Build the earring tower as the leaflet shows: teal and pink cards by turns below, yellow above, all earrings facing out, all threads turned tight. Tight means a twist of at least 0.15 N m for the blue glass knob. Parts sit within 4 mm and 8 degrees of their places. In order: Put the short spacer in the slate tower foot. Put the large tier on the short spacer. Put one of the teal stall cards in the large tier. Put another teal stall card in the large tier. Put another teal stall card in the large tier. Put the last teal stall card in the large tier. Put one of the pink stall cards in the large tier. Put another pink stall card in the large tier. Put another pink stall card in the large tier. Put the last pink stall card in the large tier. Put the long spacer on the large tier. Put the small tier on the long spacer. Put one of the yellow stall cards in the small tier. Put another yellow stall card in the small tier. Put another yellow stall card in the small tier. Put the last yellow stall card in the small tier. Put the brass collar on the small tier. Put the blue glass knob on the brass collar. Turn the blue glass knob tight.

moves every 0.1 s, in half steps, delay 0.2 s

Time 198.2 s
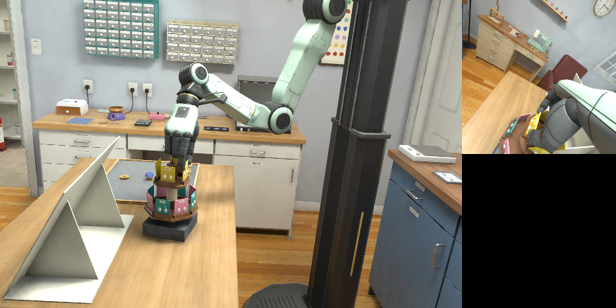C518 R473594517501600499479499402023t519527648i520585650m508552586r487549576e543573585

hold
hold
R500500500
hold
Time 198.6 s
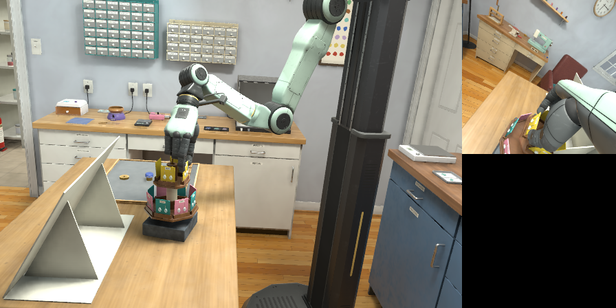C518 R473595517500600499479499402023t519527648i520585650m508552586r487549576e543573585

hold
Rt500501500i500499500
Rt500501500i500499500
Rt500499500i500501500
Rt500499500
Rt500498500i500501500
Ri500502500
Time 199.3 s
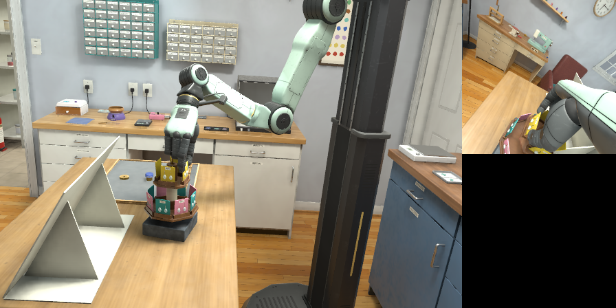C518 R473595517500600499479499402023t519526648i520586650m508552586r487549576e543573585

Rt500498500
Ri500502500m500500501r500500501
R500490500m500500502r500499502
R500470500m500500502r500499503
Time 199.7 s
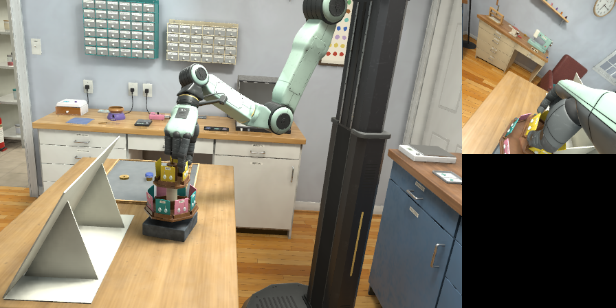C518 R473595517500600499479499402026t519525648i520588650m508552586r487549576e543573585

R500440500m500500502
R500412500
R500408500
R500424500
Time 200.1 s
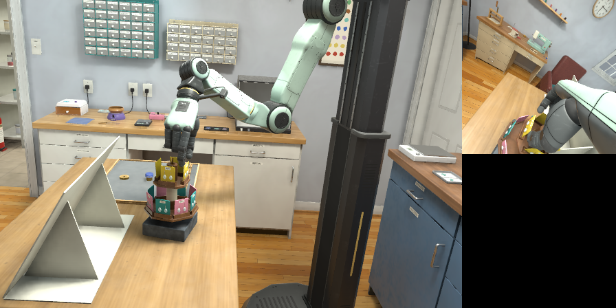C518 R473588517500600499479499402028t519524648i520589650m508552589r487548579e541572584

R500450500
hold
R500498500
R500500500
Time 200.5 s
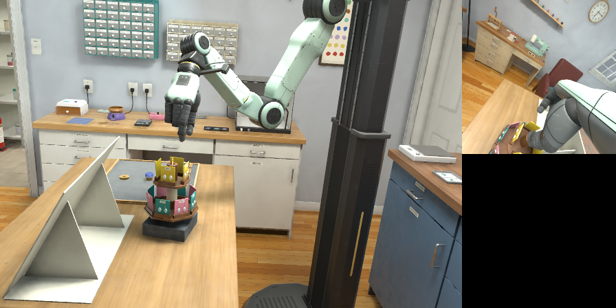C518 R473571517500600499479499402028t519524648i520589650m508552589r487548580e534568580

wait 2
Rt500498500i499502500
Rt500491502i499511502
Rt500478502i499521501
Rt501474500i500529498
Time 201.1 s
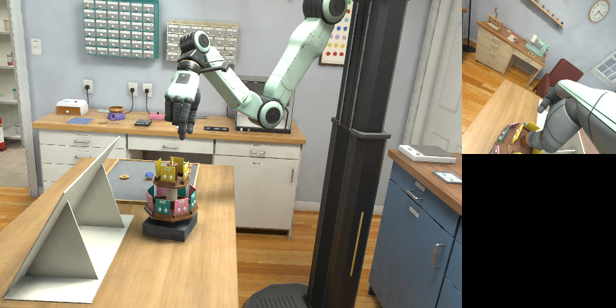C518 R473571517500600499479499402030t519523649i520590650m508552589r487548580e533568580

Rt501474497
Ri501514497
hold
hold
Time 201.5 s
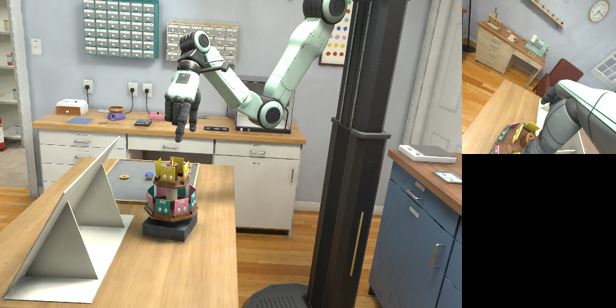C518 R473571517500600499479499402075t520492649i519621649m508552589r487548580e533568580

Ri500501500
hold
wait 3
R489510516500508500500t500508501i500491502
R475522534500516500500t500511501i500488502
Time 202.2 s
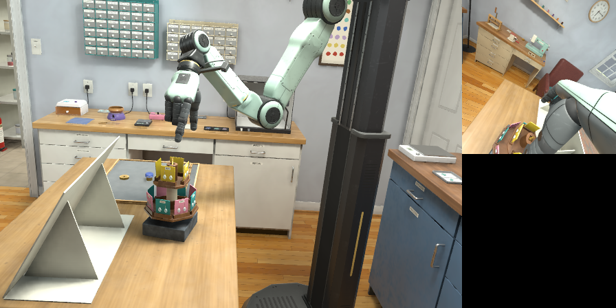C518 R473571517500600499479499402082t520487647i520625648m508552589r487548580e533568580

R459536557500526500500t500513501i500487501
R445548576500536500500t500511500i500489500
R438556586500540500500t500511500i500490500
R436560590502542501500t500509499i500490496
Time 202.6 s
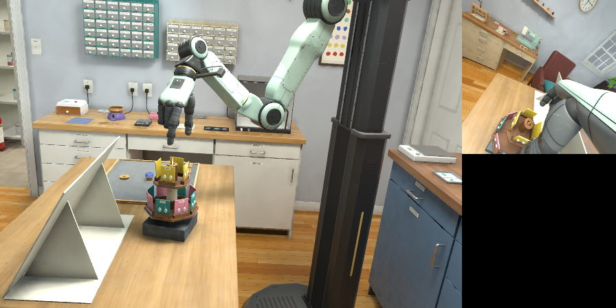C518 R466577526500600499464499407062t520500649i520611650m508552589r487548580e535570584

R437560588502542501500t500510494i500490490
R436560590502544501500t500511486i501490485
R436560590502544501500t501510483i502491485
R435560588503542502500t501504490i501496492
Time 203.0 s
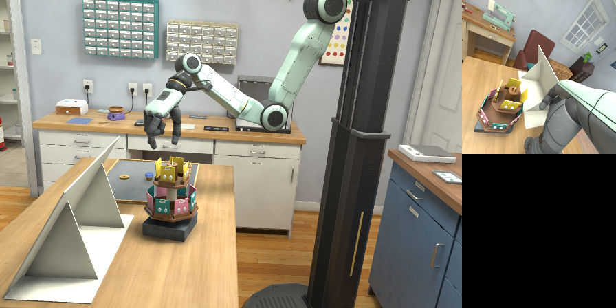C518 R452590546501600499436500423041t520514645i520596643m508552589r487548580e540573593

R436560590503542502500t501504493i500499498
R436560590501544503500i500499499
R435560588501544503500
R435560588503542502500t501500499
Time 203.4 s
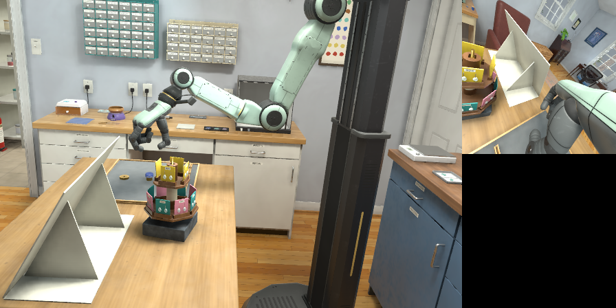C518 R438604566501600499415500448029t522523630i522590632m508552589r487548580e541574598

R436562587503542502500
R436562587502544504500
R437564588503542502500
R438562584503540502500
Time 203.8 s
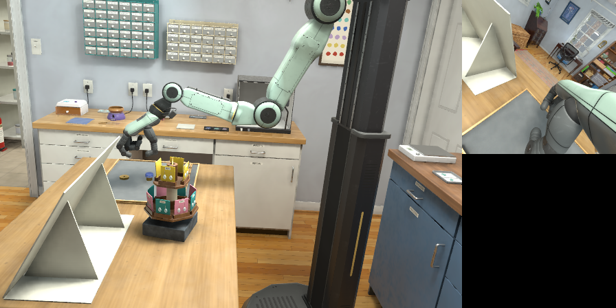C518 R423618586501600499402501478028t522524628i522589631m508552589r487548580e537572601

R442560577502538504500
R451558568501534503500
R462556552502526501500
R475552534503518502500
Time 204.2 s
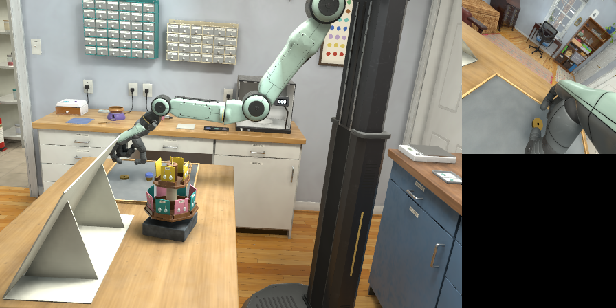C518 R410632604501600499400501508028t523523628i522589631m508552589r487548580e527567604

R486542517
R495530504
R498516499
hold
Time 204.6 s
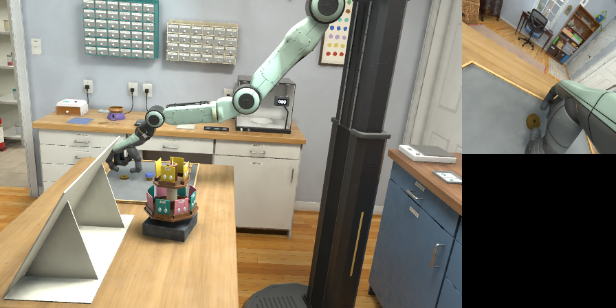C518 R405643611501600500402501519028t523523628i522589631m508552589r487548580e518562606

hold
hold
hold
R500512500499502502500
R500524500
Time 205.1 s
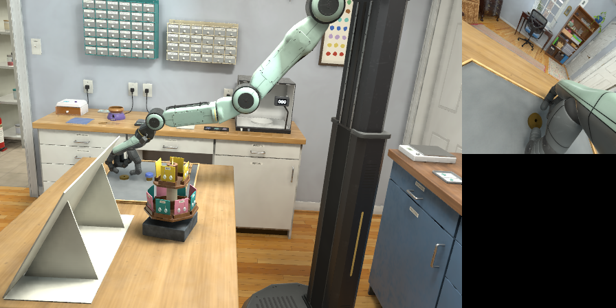C518 R405644611500600500402500519028t523523628i522589631m508552589r487548580e518561606

R500526500
R497520501
R500512500
Rt500502500i500499501
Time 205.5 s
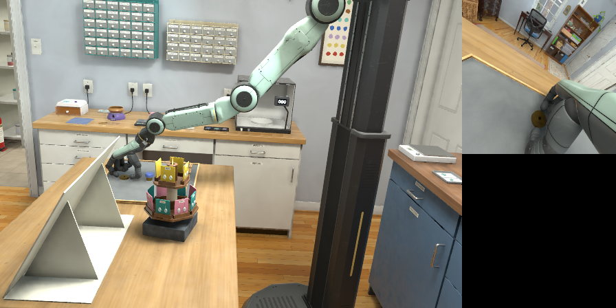C518 R405648611500600500402500520028t523523628i522589631m508552589r487548580e516560606

Rt500505500i501496501
hold
Rt500504500i501496501
Rt500503500i500496501
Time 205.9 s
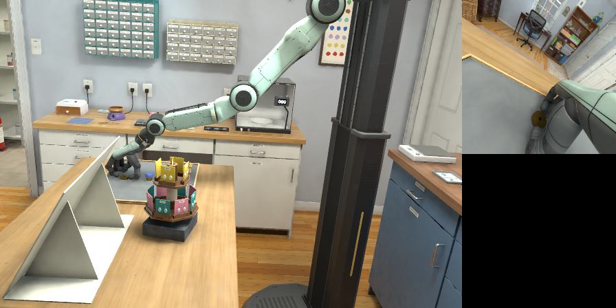C518 R405649611499600500402499520023t523527628i523585630m508552589r487548580e515559606

Ri500496501
Rt500503501i500496501
Rt499503501i500496501
Rt500501499i500498499
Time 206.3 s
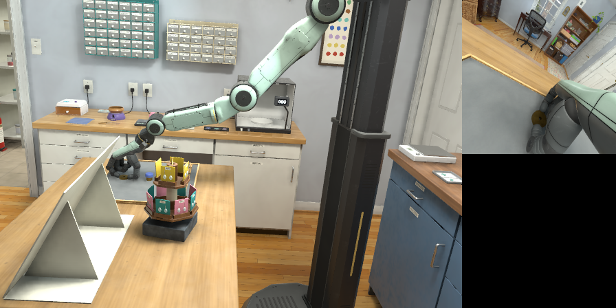C518 R405649611499600500402499520017t523530629i523580630m508552589r487548580e515560606

Rt500508497i501492497m500500497r500501497
Rt502515494i503486493m500500496r500500496
Rt502516494i503485494m500500496
R503502499t502518493i503483493m500500496r500500497
R502486497m500500496r500500497
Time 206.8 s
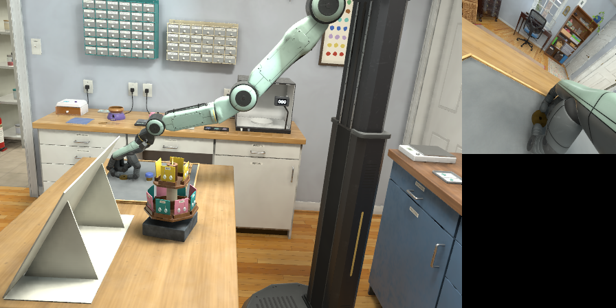C518 R405649611499600499402499520015t522532628i523579629m508552587r487549577e515559606

R506464492500498500500m500500496r500500497
R517450475500492500500m500500496r500500497
R528448459500488500500m500500496r500501497
R532450449500488500500
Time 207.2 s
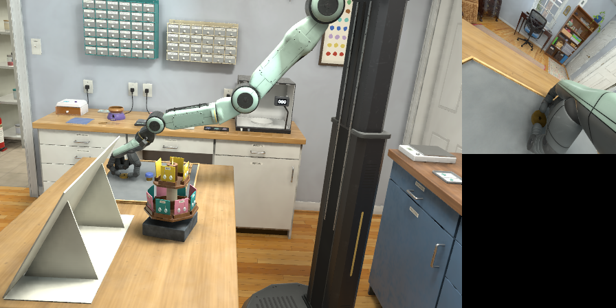C518 R405645610499600500402500519014t523532629i524579630m508552582r487549573e518562606

R541448433501484498500m500501497r500501497
R551444419501480498500
R556440408498478499500
R561438404498476499500m500501499r499502499
